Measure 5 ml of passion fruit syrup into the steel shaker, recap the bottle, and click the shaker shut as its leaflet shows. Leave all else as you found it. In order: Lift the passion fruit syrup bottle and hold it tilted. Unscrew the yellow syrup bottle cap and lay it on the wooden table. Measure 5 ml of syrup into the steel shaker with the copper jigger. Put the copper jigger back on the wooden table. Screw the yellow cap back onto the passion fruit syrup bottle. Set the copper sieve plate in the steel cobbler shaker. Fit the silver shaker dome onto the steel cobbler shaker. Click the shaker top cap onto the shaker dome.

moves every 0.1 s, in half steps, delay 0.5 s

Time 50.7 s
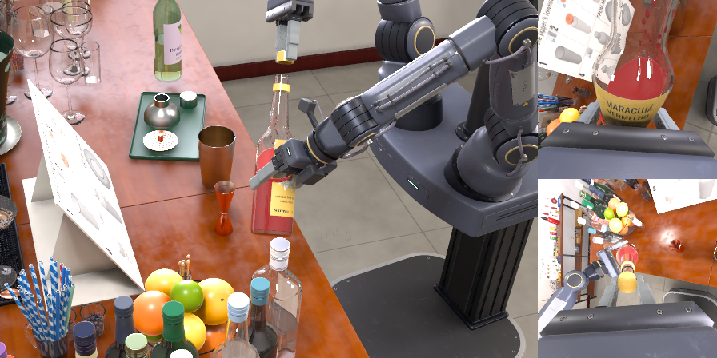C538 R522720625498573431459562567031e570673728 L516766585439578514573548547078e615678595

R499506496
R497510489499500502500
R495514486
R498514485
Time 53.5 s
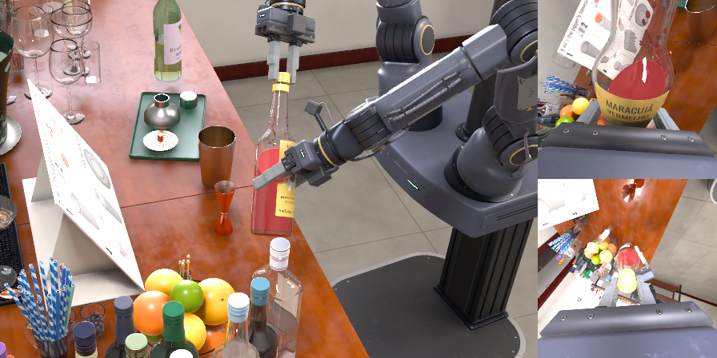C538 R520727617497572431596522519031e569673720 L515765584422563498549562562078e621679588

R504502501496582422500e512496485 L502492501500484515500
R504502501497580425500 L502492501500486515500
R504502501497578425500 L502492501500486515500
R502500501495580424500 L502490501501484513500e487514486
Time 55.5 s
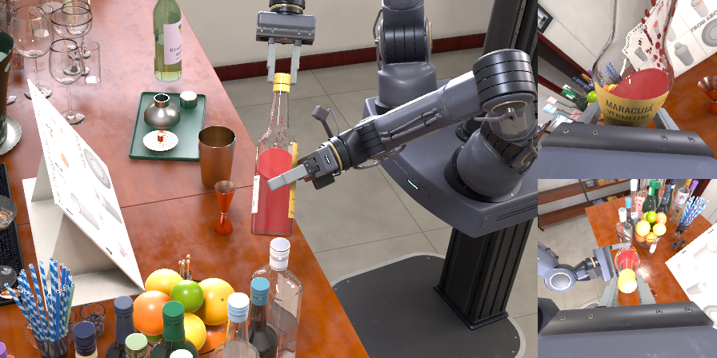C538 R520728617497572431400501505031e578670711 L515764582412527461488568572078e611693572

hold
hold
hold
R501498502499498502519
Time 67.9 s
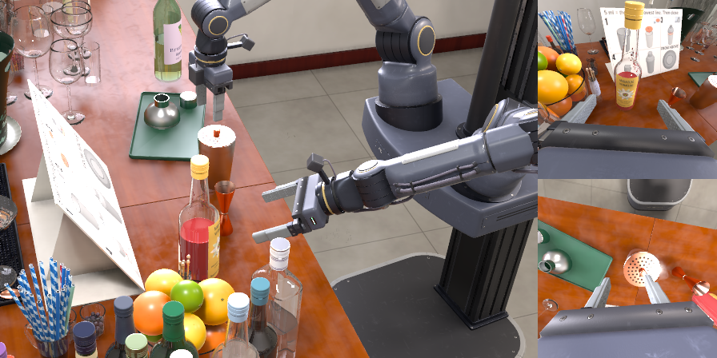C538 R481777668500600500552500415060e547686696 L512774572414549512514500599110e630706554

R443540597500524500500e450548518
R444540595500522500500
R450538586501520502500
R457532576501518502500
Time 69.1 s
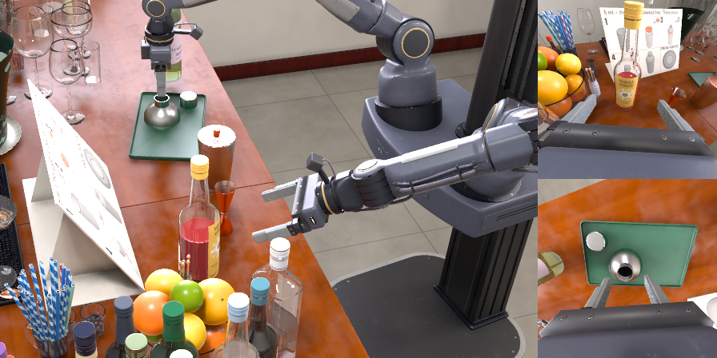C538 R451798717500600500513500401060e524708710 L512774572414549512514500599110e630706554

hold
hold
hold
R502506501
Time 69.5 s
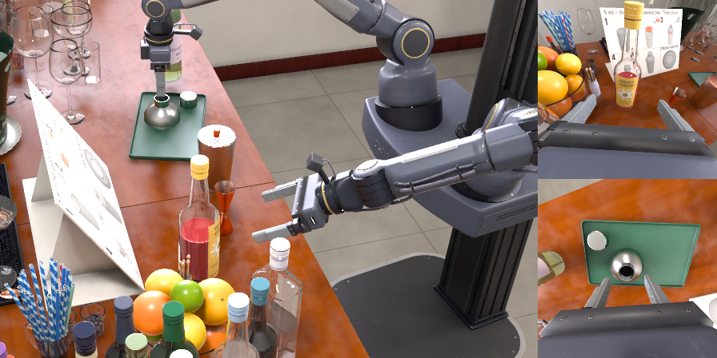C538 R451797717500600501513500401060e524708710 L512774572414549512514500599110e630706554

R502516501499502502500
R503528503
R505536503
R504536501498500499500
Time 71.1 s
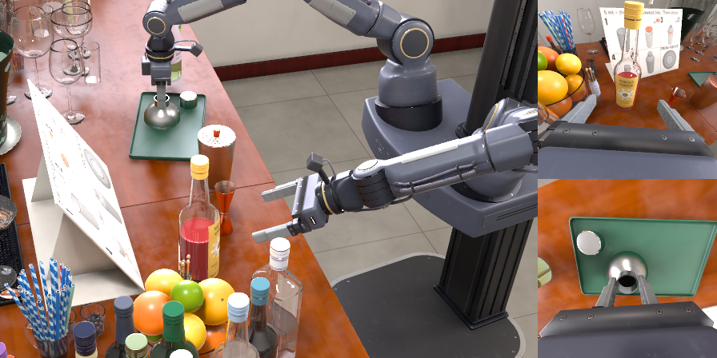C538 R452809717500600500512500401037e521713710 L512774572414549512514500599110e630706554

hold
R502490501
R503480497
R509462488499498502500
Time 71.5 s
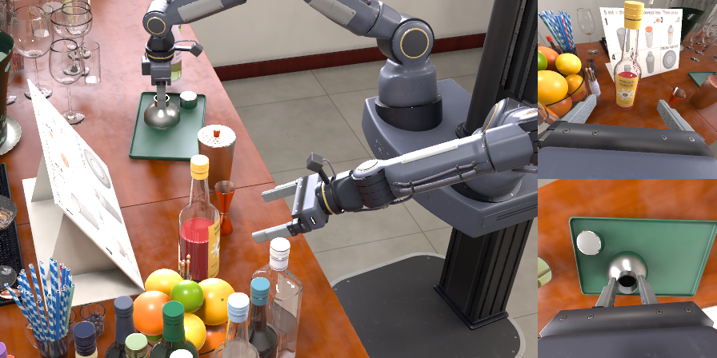C538 R452809717500600500512500401037e521713710 L512774572414549512514500599110e630706554

R517446474499494502500
R527434453500488500500
R539428432501482498500
R547428417500480500500
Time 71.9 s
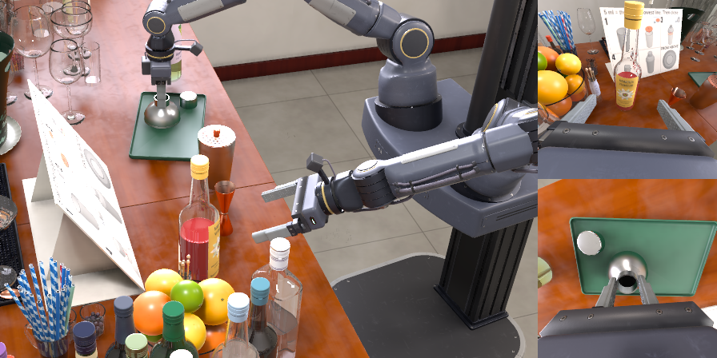C538 R452806716500600500512500401037e521712710 L512774572414549512514500599110e630706554

R550430412500480500500
R552428406500478500500
R551430408501478498500
R551434410501478498500e543468470
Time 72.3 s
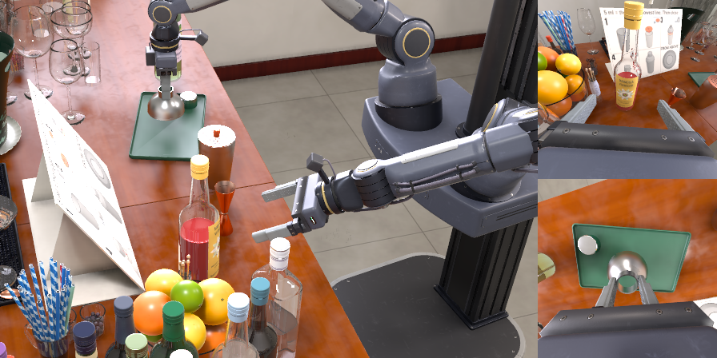C538 R458793705499600500522500402037e529702707 L512774572414549512514500599110e630706554

R552434406500476500500
R552444406500476500500
R551458408500478500500
R548480413500480500500
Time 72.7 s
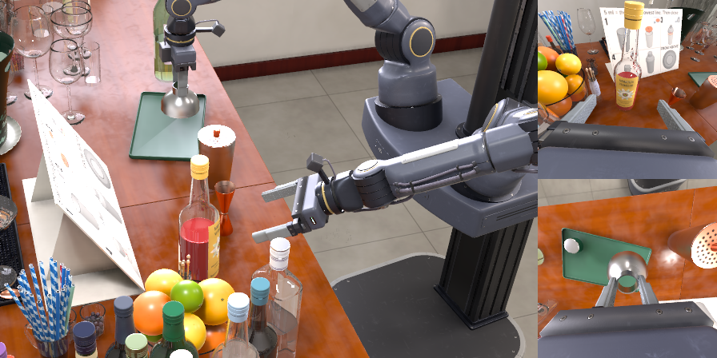C538 R468780688499600500535500406037e539691702 L512774572414549512514500599110e630706554

R542500428498482499500
R530510448498486499500
R519510468500492500500
R508506486
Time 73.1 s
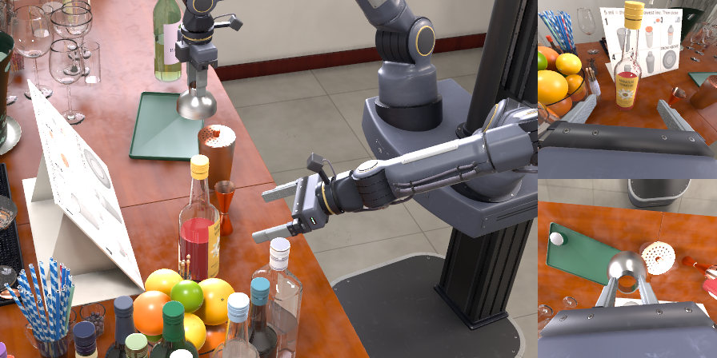C538 R480767665499600500553501415037e548685696 L512774572414549512514500599110e630706554

hold
hold
R501498502
hold
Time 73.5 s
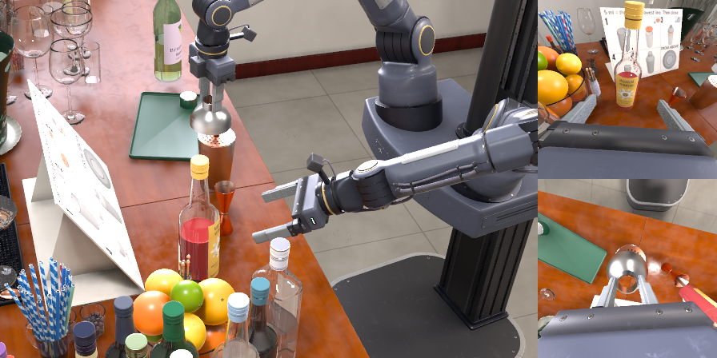C538 R485769655499600500560500420037e551685692 L512774572414549512514500599110e630706554

hold
hold
hold
R501498504
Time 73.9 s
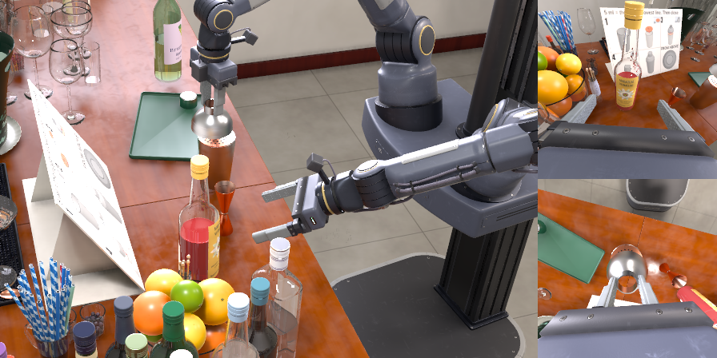C538 R486769654499600500560500420037e550685692 L512774572414549512514500599110e630706554

hold
hold
hold
R503504503
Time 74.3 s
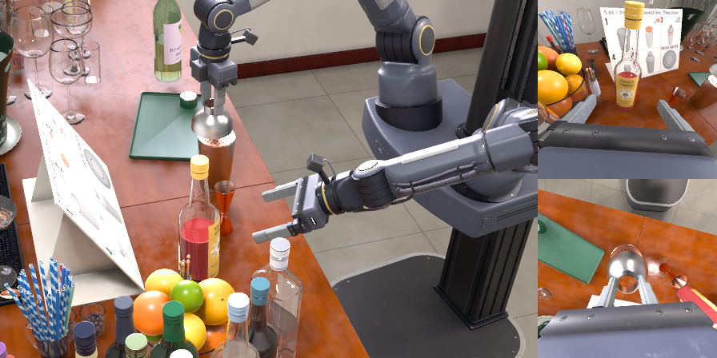C538 R486769654499600500560500420037e550685692 L512774572414549512514500599110e630706554

R507510506
R512518509
R513522512499500498500
R510522511
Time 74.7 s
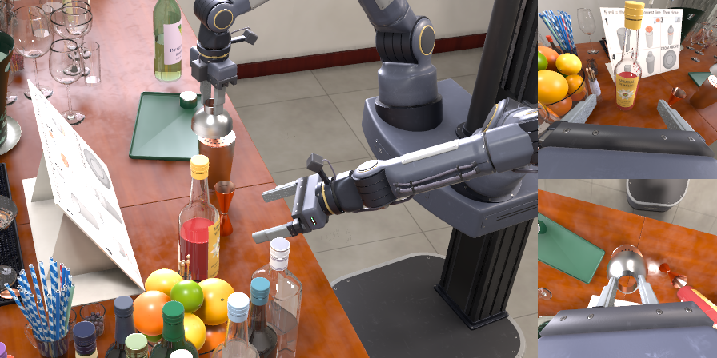C538 R486769655499600500560500420037e551685692 L512774572414549512514500599110e630706554

R506522508
R503520503
R504516501
R502510501
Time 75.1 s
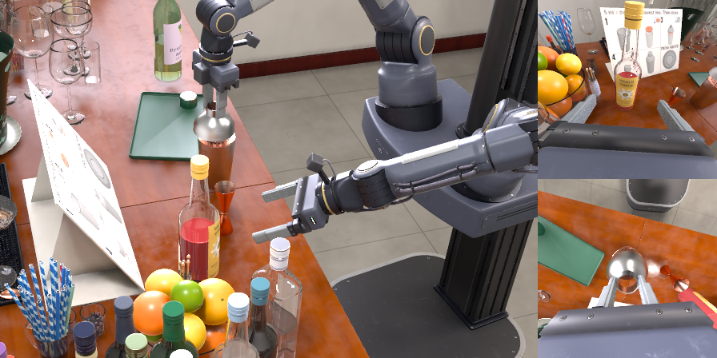C538 R487773656500600500560500420037e551684693 L512774572414549512514500599110e630706554

R501508502
hold
hold
hold
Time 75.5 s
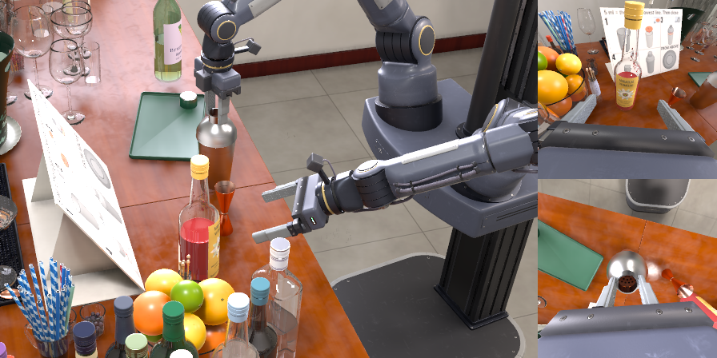C538 R488778657500600499560499420037e550685692 L512774572414549512514500599110e630706554

R502502501
R501506502
R501510502
R501512502
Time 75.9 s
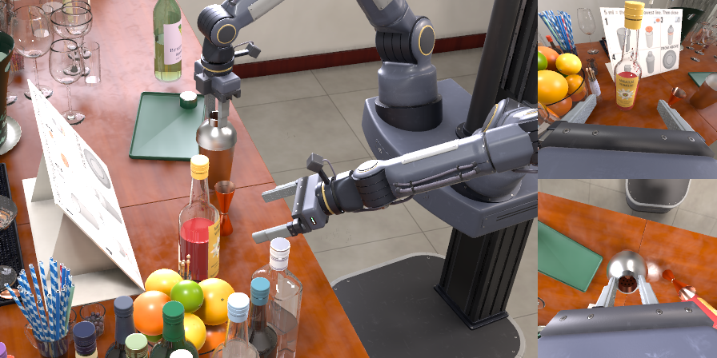C538 R488779657501600499560499420037e549685692 L512774572414549512514500599110e630706554

R501516502
R501520502
R501516502
R501514504500500500529
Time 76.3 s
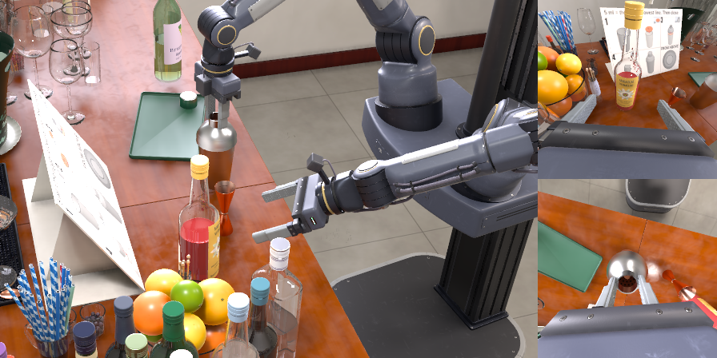C538 R488780657500600499560499420037e549686692 L512774572414549512514500599110e630706554

R501508504
R501502504
hold
R501498502
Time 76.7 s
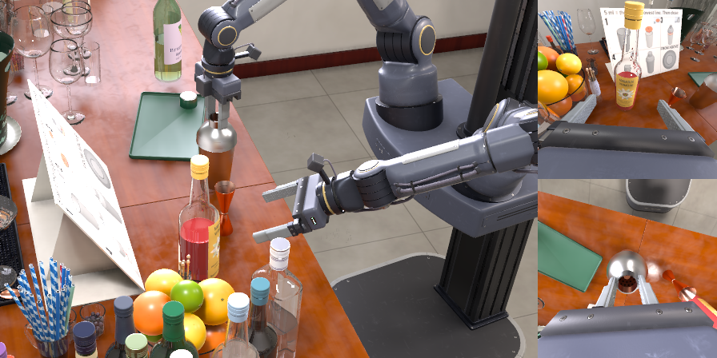C538 R488780657500600500560500420037e549686692 L512774572414549512514500599110e630706554

hold
hold
hold
hold
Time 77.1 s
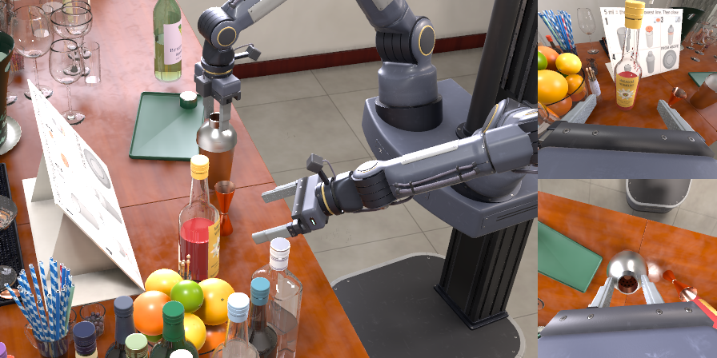C538 R488780657500600500560500420063e549686692 L512774572414549512514500599110e630706554

hold
R501490502
R501478504500500500496
R498464514500502500500
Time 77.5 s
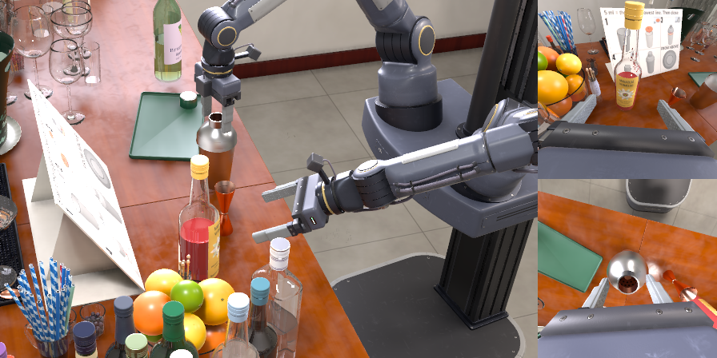C538 R488780657500600500560500420066e549686692 L512774572414549512514500599110e630706554

R494456530500506500500
R486456554500510500500
R480466577500514500500
R477492593500518500500e498494531
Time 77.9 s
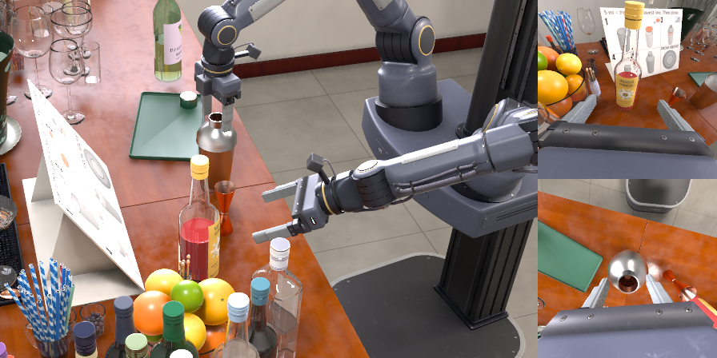C538 R488778657500600500560500420066e550685692 L512774572414549512514500599110e630706554

R475520601500520500500e489502526
R473542602500520500500e477510525
R472556604500520500500e469518525
R475562603500518500500e465522522
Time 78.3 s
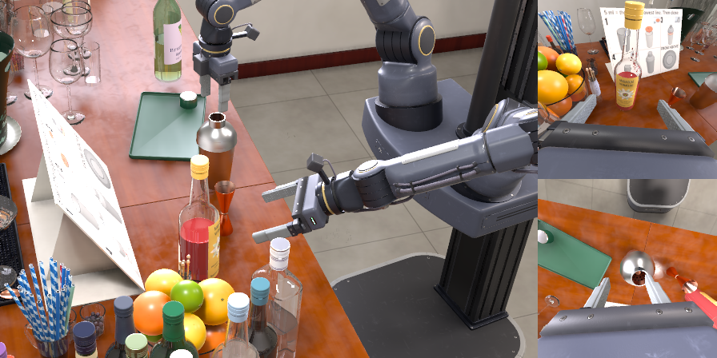C538 R485770668500600500554500416062e551682699 L512774572414549512514500599110e630706554

R475562601500518500500
R475560601500520500500
R475562603500520500500
R475562601499520502500
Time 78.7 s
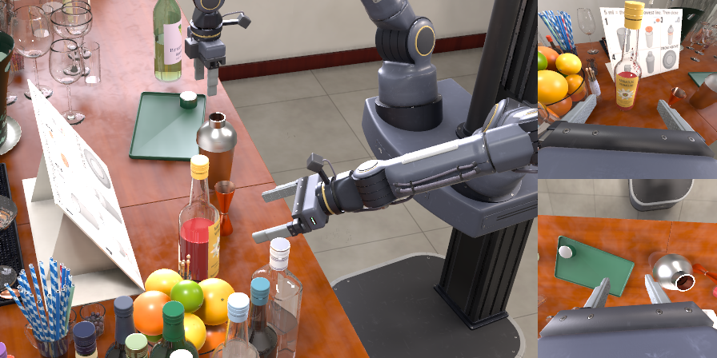C538 R479777689500600500541500409062e548684705 L512774572414549512514500599110e630706554

R474560597501518502500
R476554589502518501500
R481544573500514500500
R488532555500510500500
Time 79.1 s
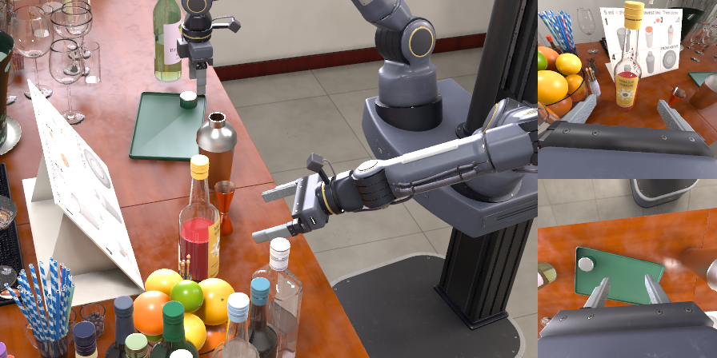C538 R473791711501600499528499404062e539690710 L512774572414549512514500599110e630706554

R493520533499506502500
R498506514
R501500504
hold
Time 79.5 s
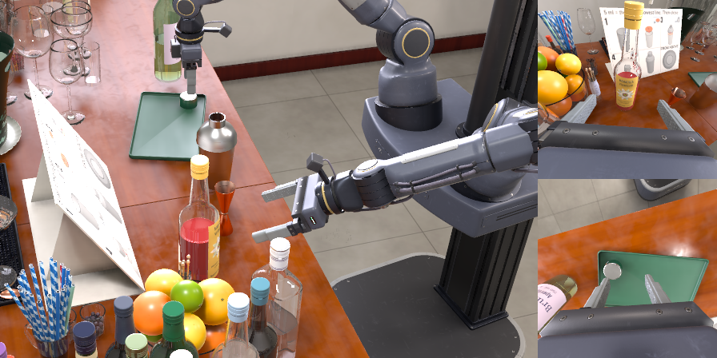C538 R468803730501600500515500401062e530699717 L512774572414549512514500599110e630706554

hold
hold
hold
hold
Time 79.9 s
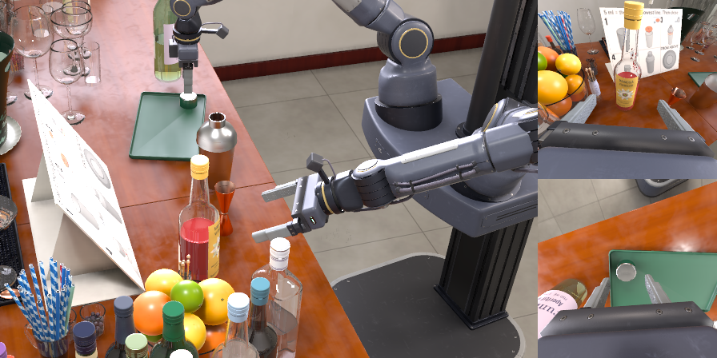C538 R467806734500600499513499401062e529701719 L512774572414549512514500599110e630706554

R502498499
hold
hold
hold
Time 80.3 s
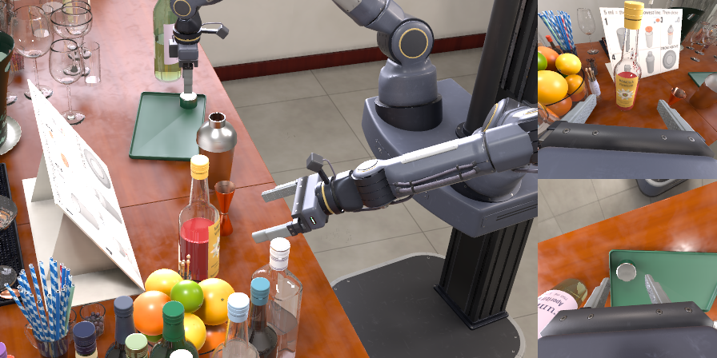C538 R467806734500600499513499401062e529701719 L512774572414549512514500599110e630706554

R502508501502502501500
R504518501
R504530501
R504536501
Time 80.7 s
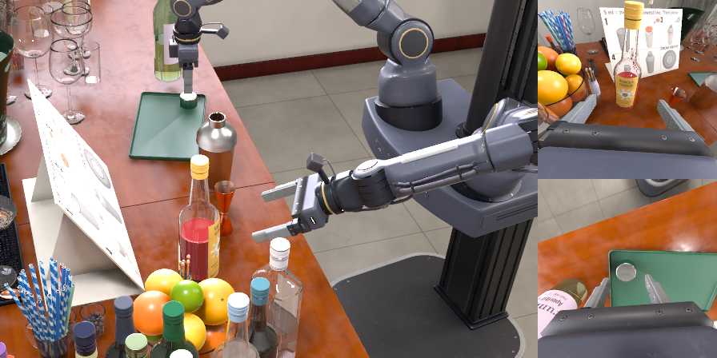C538 R467806734500600499513499401062e529701719 L512774572414549512514500599110e630706554

R504538501
R504532501500500500460
R502524501500500500460
R500514500500500500460
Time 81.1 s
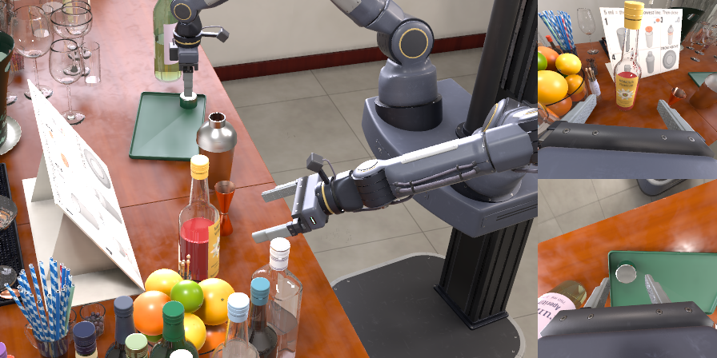C538 R467810734500600500512500401062e527703718 L512774572414549512514500599110e630706554

R500506500500500500460
R502502501500500500490
R502502501500500500490
R502502501500500500490
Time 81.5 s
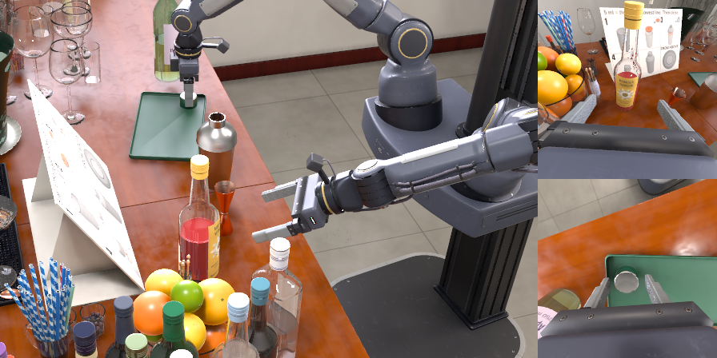C538 R467817734500600500512500401054e525707719 L512774572414549512514500599110e630706554

hold
hold
hold
hold
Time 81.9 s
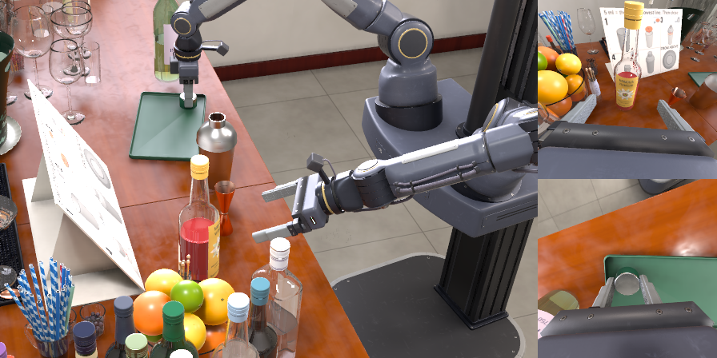C538 R467817734500600501512501401044e524707718 L512774572414549512514500599110e630706554

R502492501
R502482499
R506464487500498500500
R510450472500494500500
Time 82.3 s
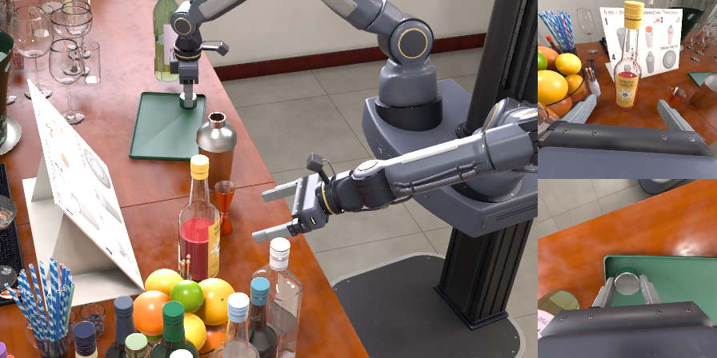C538 R467817734500600501512501401044e524707718 L512774572414549512514500599110e630706554

R514436448500490500500
R517432428500486500500
R522432411500484500500
R524434403500482500500e542458459
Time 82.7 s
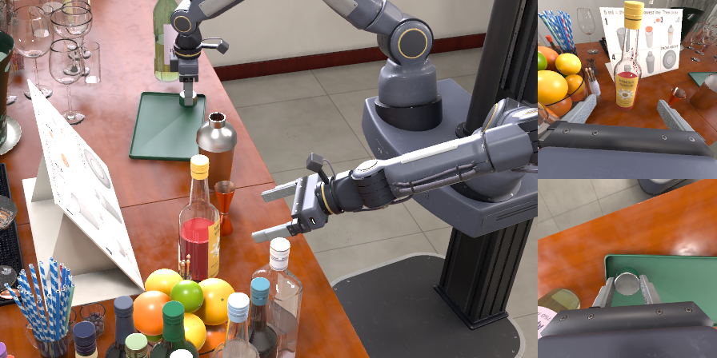C538 R468813732500600501513500401044e526705718 L512774572414549512514500599110e630706554

R524434401498480499500e539464461
R525432399498480499500
R525432399500480500500
R525432397500480500500
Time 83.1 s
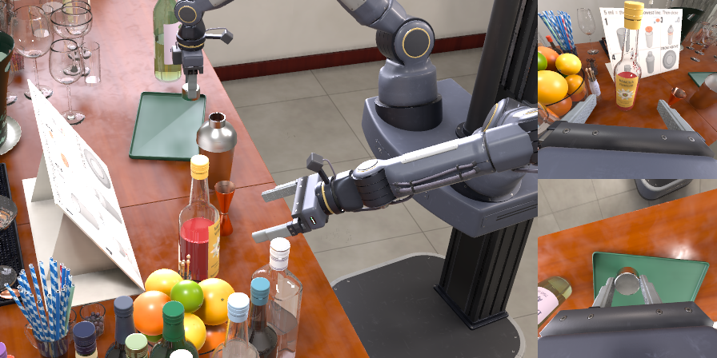C538 R471800718500600501522501402044e534695712 L512774572414549512514500599110e630706554

R525434397498480499500
R525436399499482498500
R525436399500480500500
R525442399500480500500
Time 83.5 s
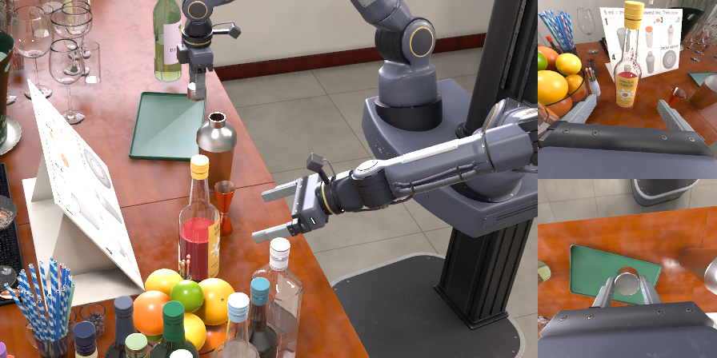C538 R476784694500600500538501407044e543687705 L512774572414549512514500599110e630706554

R523456407498482499500
R520470416498484499500
R515486442500488500500
R509494465
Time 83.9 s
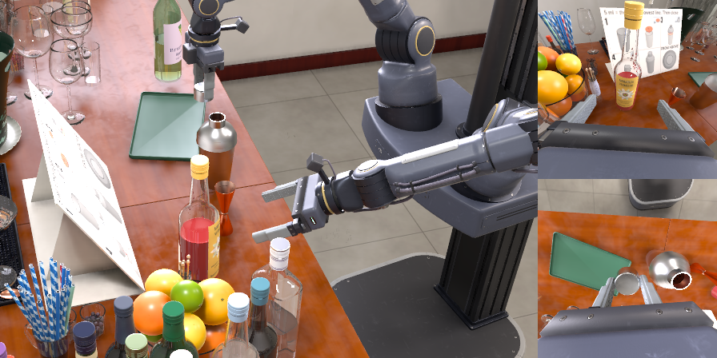C538 R481770672500600500551500414044e549683699 L512774572414549512514500599110e630706554

R504500485500498500500
hold
hold
hold
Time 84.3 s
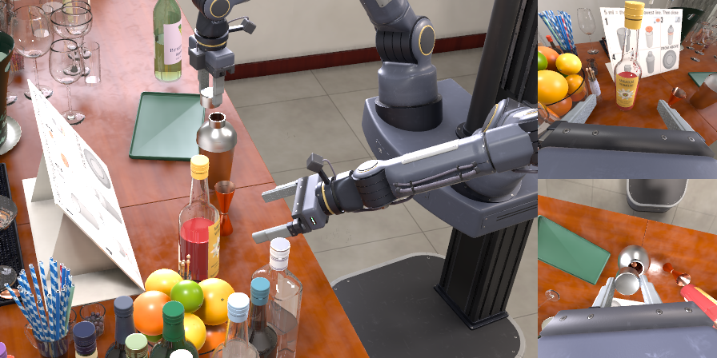C538 R485765657500600500559500419044e551684693 L512774572414549512514500599110e630706554

hold
hold
hold
R501498504
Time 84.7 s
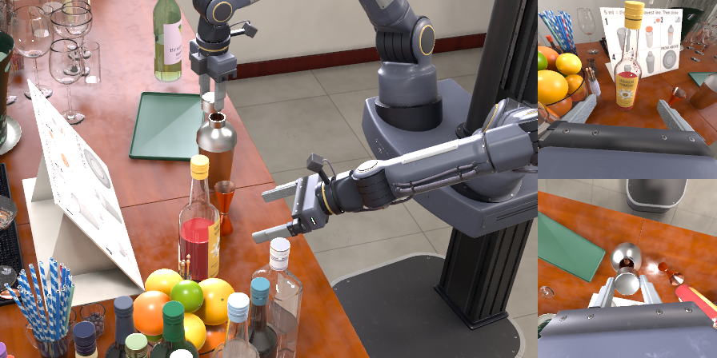C538 R485765655500600500560500420044e551684692 L512774572414549512514500599110e630706554

hold
hold
hold
R505504505
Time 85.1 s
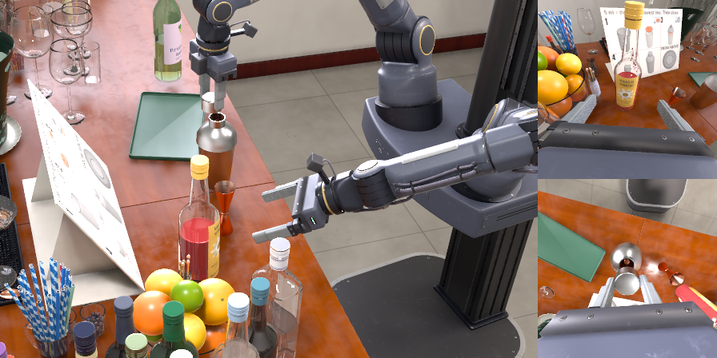C538 R485765655500600500560500420044e551684692 L512774572414549512514500599110e630706554

R509510506
R512518509
R514522510
R510524509
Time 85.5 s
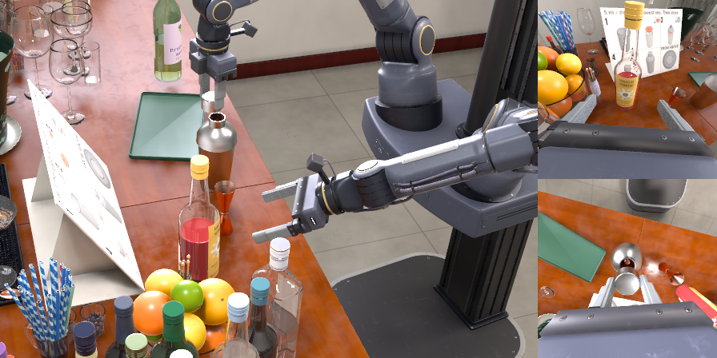C538 R485765655500600500560500420044e551684692 L512774572414549512514500599110e630706554

R507520506
R503520503
R501516502
R501512502
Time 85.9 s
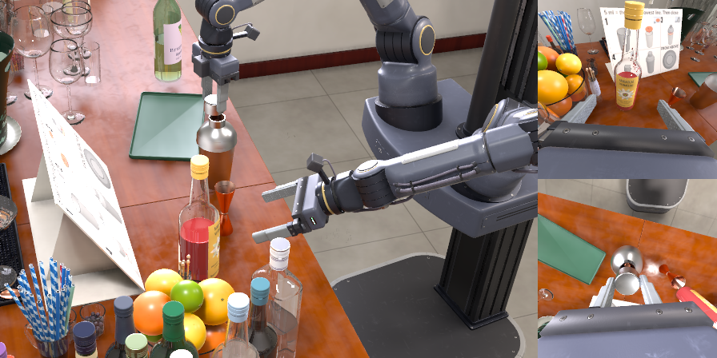C538 R487769657500600500560500420044e552683693 L512774572414549512514500599110e630706554

R501508502
hold
hold
hold
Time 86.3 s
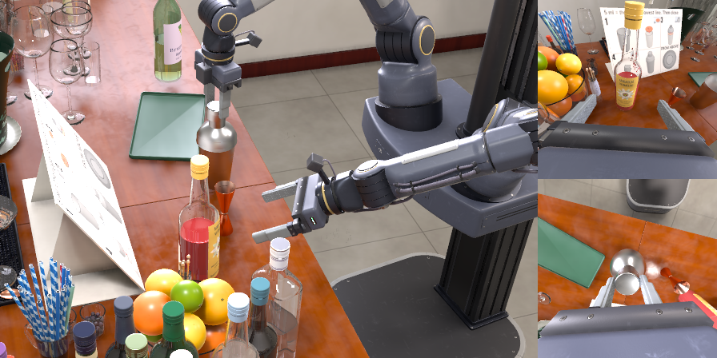C538 R488774657500600500560500420044e551684693 L512774572414549512514500599110e630706554

hold
R501502502
R501506502
R501510502
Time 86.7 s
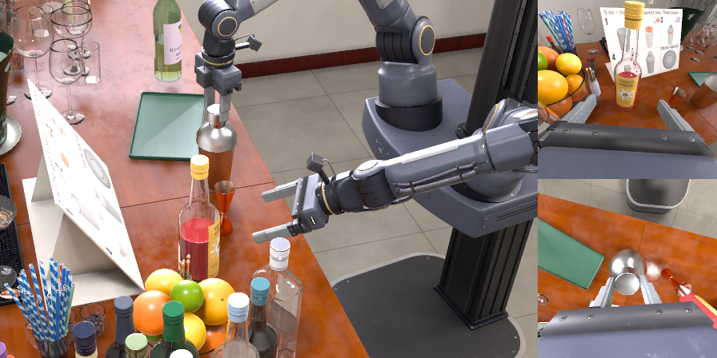C538 R488775657500600500560500420044e551684693 L512774572414549512514500599110e630706554

R499512502
R499514502
R502514501
R501518502
